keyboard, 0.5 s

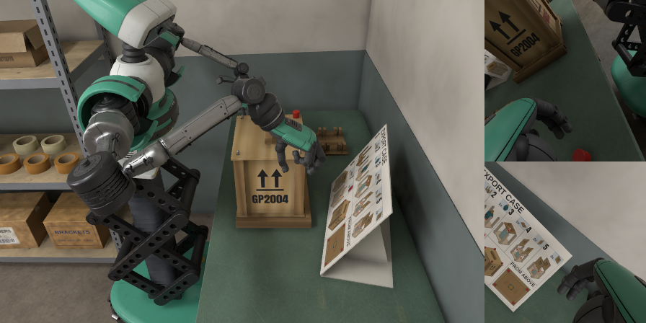R 95 524 728, 0 100 0, 100 0 -7, 40, tips 15 19 124, 24 74 125, 6 74 125, -10 40 66, -21 40 59. L -37 840 1530, 0 100 0, -20 0 98, 40, tips 15 -19 124, 23 -74 125, 6 -74 125, -10 -40 66, -21 -39 59. Base. Camera 899, -3 57 82, 100 6 0

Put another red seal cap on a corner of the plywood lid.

R> x1 L> d7 f29 w4 x13 thumb 0 -7 0 index 0 7 -1 middle 0 9 0
